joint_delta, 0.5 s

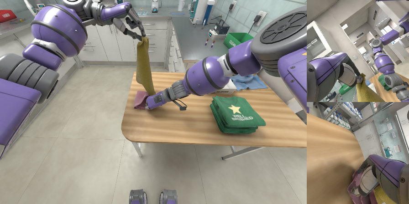R joints 125 16 -147 90 50 14 2, 517 6 819, 45 17 -88, -33 94 1, 29, tips 15 16 124, 15 78 126, 6 43 74, -10 40 66. L joints 102 24 -45 50 131 -85 -69, 594 47 1164, -6 -69 -72, 7 72 -69, 0, tips 18 -41 123, 16 -57 125, 6 -45 63, -11 -43 56. Torso joints 434. Base. Head 0 52. Camera 161 0 1310, 62 0 -78, 0 -100 0

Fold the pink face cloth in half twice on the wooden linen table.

R492500503496499497497499t500500500i500498500m500500500r500500500 L500500500499500500499500t500485494i503518493m500501500r500500500 B500500500
